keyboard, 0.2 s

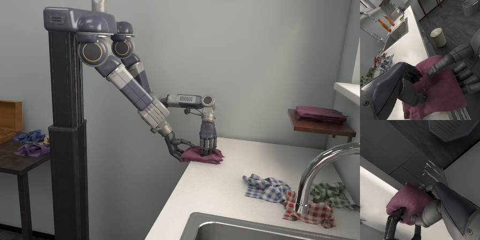R 72 516 1382, 96 17 -23, -17 98 5, 51, tips 15 14 124, 21 79 125, 4 80 125, -12 80 121, -27 86 110. L 131 509 1374, 0 100 0, 7 0 100, 40, tips 13 -19 124, 21 -74 126, 4 -73 125, -13 -69 122, -28 -70 109. Base. Camera 1442, 1 25 97, 100 -5 0

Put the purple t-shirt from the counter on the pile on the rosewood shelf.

R> x8 thumb 0 2 0 index 0 -3 0 middle 0 -3 0 ring 0 -3 0 L> x1
